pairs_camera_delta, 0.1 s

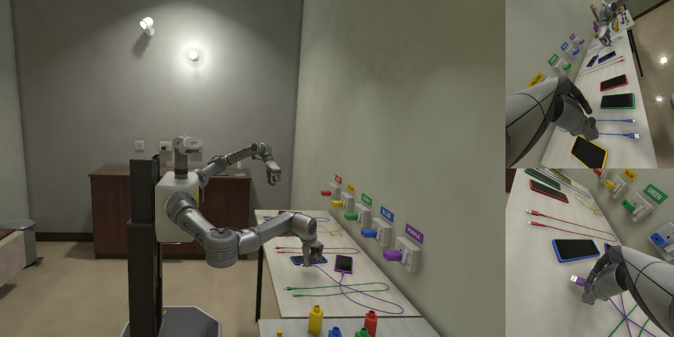R 231 397 1399, -6 98 18, 60 -11 80, 0, tips 19 45 123, 20 60 123, 7 47 72, -11 45 64. L 118 100 2049, -1 99 12, -57 -11 82, 0, tips 18 -39 122, 19 -64 124, 7 -47 80, -11 -44 71. Base. Camera 690, 4 -98 -19

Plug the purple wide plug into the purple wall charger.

R: position x=+8 y=-24 z=-9 rotation rx=+0.5 ry=+10.3 rz=+3.9 thumb thumb_x=+3 thumb_y=+22 thumb_z=-12 index index_x=+4 index_y=-21 index_z=-14 middle middle_x=+0 middle_y=+1 middle_z=-1 ring ring_x=+0 ring_y=+0 ring_z=+0 | L: position x=+0 y=+0 z=+0 grip=+1 thumb thumb_x=+0 thumb_y=+0 thumb_z=+0 index index_x=+0 index_y=+0 index_z=+0 middle middle_x=+0 middle_y=+0 middle_z=+1 ring ring_x=+0 ring_y=+0 ring_z=+0 | base forward=+0 left=+0 turn_left=+0.0
